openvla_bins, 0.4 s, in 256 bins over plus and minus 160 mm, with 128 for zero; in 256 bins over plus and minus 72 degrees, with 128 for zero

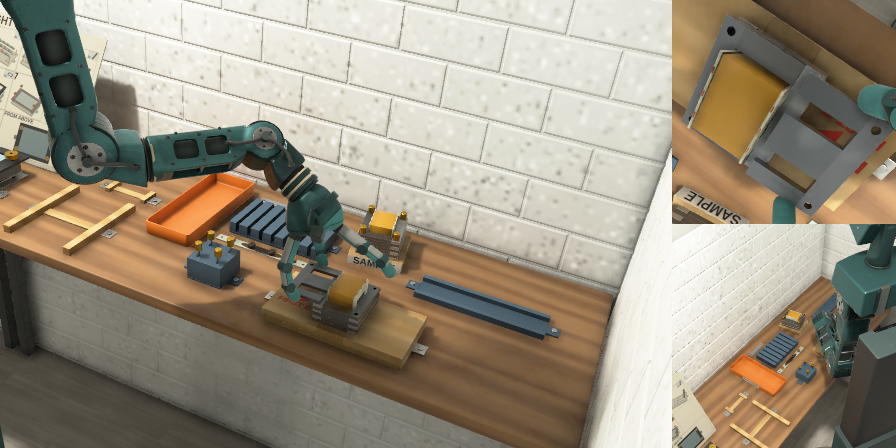R -17 87 1234, 16 90 41, -90 -3 43, 144, tips 0 -116 131, 54 31 153, -54 31 153. Base. Camera 794, 9 -85 -52

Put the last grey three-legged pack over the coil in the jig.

135 130 124 128 128 128 223 128 128 128 128 128 128 128 128 128 128 128 128
